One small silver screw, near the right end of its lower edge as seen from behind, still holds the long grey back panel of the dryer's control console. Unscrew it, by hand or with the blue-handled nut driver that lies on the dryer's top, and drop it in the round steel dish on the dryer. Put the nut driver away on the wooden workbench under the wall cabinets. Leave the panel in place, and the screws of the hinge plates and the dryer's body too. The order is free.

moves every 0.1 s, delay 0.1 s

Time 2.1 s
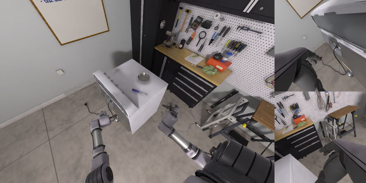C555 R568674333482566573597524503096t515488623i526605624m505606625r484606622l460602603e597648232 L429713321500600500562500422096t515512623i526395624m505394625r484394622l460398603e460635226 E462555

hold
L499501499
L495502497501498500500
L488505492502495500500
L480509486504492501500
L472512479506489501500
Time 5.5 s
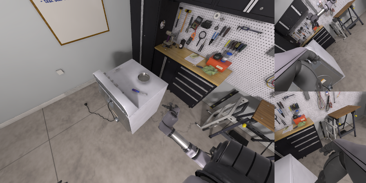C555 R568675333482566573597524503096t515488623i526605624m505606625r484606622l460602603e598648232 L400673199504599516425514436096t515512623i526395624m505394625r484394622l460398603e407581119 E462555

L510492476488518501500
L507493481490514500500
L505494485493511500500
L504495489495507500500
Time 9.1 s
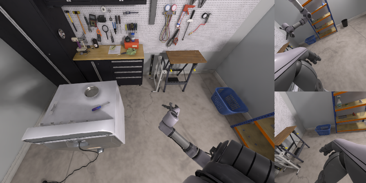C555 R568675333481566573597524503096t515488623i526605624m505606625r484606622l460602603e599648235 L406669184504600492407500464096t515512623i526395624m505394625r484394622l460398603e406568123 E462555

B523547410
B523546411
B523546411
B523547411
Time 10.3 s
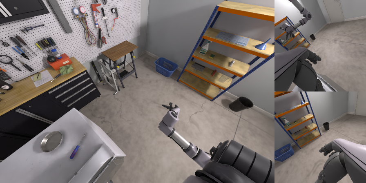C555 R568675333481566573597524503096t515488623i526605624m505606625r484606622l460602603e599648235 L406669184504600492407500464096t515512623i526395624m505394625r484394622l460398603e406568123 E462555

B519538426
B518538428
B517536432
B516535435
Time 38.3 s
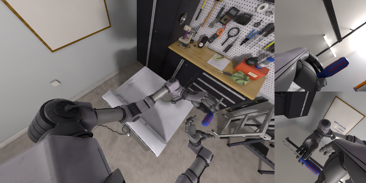C562 R589632263507400505442500581096t515488623i526605624m505606625r484606622l460602603e545642189 L592612278561511421493599508016t515469624i522438625m505439625r489445622l470444609e493634283 E555562

Lr501507497 B439493503
B436493503
B431492503
Lr500502499 B429492503
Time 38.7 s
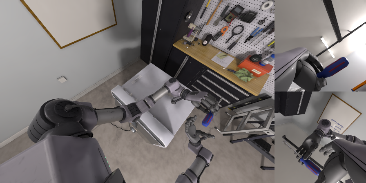C562 R589631263507400505442500581096t515488623i526605624m505606625r484606622l460602603e545642189 L593612278561511421493599508016t515470624i522438625m505439625r489446621l470444609e493634283 E555562

B427491504
B426492504
B428492503
B430492503
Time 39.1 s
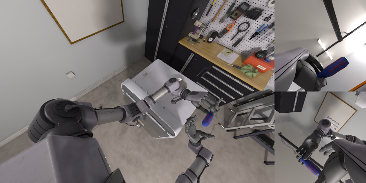C562 R589632263507400505442500581096t515488623i526605624m505606625r484606622l460602603e546642189 L592612278561511421493599508016t516470624i522438625m505439625r489446621l470444609e493634283 E555562

L501500500 B432492503
B434492503
B438493503
B443494503
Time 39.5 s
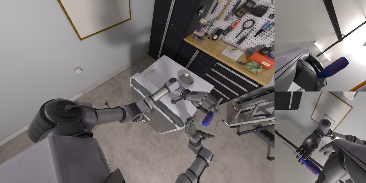C562 R589632263507400505442500581096t515488623i526605624m505606625r484606622l460602603e546642189 L593612278561511421493599508016t516470624i522438625m505439625r489446621l470444609e493634284 E555562

B450495502
B456495502
B463496502
B469496502
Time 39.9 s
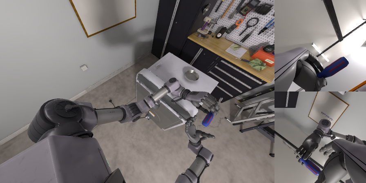C562 R589632263507400505442500581096t515488623i526605624m505606625r484606622l460602603e545642189 L593612278561511421493599508016t516470624i522438625m505439625r489446621l470444609e493634284 E555562

B478497501
B486498500
hold
hold
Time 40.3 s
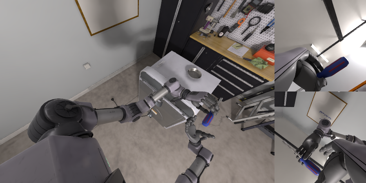C562 R589632263507400505442500581096t515488623i526605624m505606625r484606622l460602603e545642189 L593612278561511421493599508016t516470624i522438625m505439625r489446621l470444609e493634284 E555562

hold
B499500500 E493497
E471488
E438475
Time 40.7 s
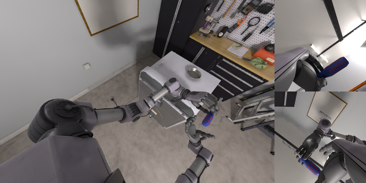C562 R589632264507400505442500581096t515488623i526605624m505606625r484606622l460602603e546642190 L592612278561511422493599508016t516470624i522438625m505439625r489446621l470444609e493634283 E555562

E403461
E377451
E363445
E363445
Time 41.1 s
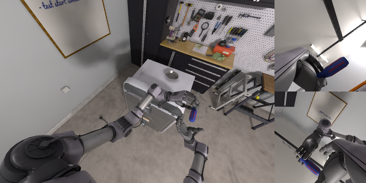C554 R573634288505400507418500558096t515488623i526605624m505606625r484606622l460602603e557645204 L572615303583511446491599506016t516470624i522438625m505439625r489446621l470444609e476637276 E536554

Lt505460480i498528486r500503499 E378451
E408463
E445478
hold
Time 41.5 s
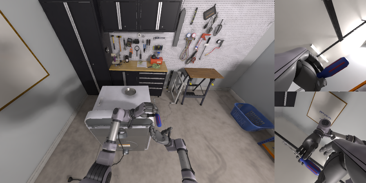C542 R533639315501400509400500509096t515488623i526605624m505606625r484606622l460602603e561650234 L525620327599511495489599500015t515470624i522439625m505439625r489446621l470444609e456642255 E505542

hold
hold
hold
hold
hold
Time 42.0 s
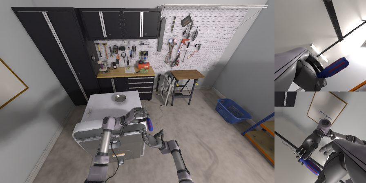C540 R525640317500400509400500500096t515488623i526605624m505606625r484606622l460602603e560651239 L515620329599511504489599499015t515470624i522439625m505439625r489446621l470444609e453643250 E500540

hold
R500502500 L500502500
R500505500e500505500 L500505500e500505500
R500508500e500510499 L500508500e500510500
R500512500e500514498 L500512500e500514500
R500515500e500516499 L500515500e500516500
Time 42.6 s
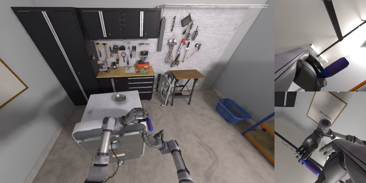C540 R525640317500400509400500500096t515488623i526605624m505606625r484606622l460602603e560650239 L515621329599511504489599499015t515470624i522439625m505439625r489446621l470444609e453643250 E500540

R500518500e500519500 L500518500e500518500
R500521500e500520500 L500520500e500520500
R500524500e500520502 L500523500e500521500
R500527500e500519504 L500527500e500522500
